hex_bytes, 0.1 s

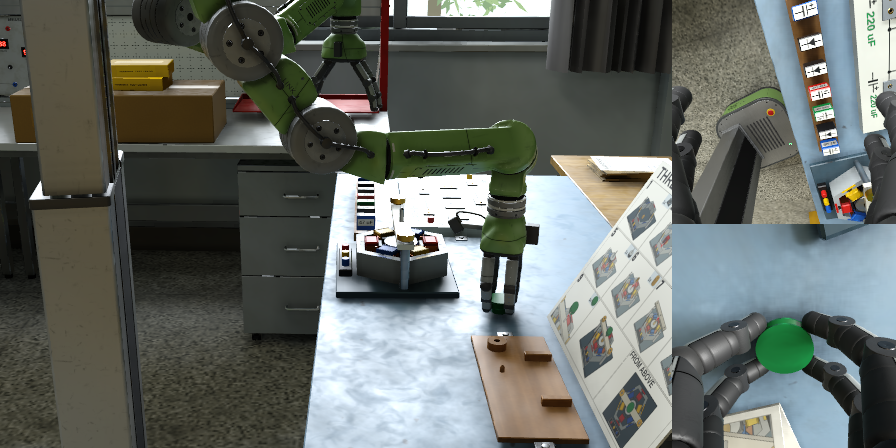R 268 552 1212, 1 100 0, 31 0 95, 25, tips 19 -20 147, 18 21 148, -18 21 147, -18 -19 147. L 17 333 1773, 0 100 0, 95 0 -32, 126, tips 18 74 147, 18 -74 147, -18 -74 147, -18 74 147. Base. Camera 574, 0 33 94, 100 0 0

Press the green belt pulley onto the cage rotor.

800800800800800800F0D80087F7C480074B7A48007497A98008B27A8800800800800800800000800800800800800800800800800800800800800800800
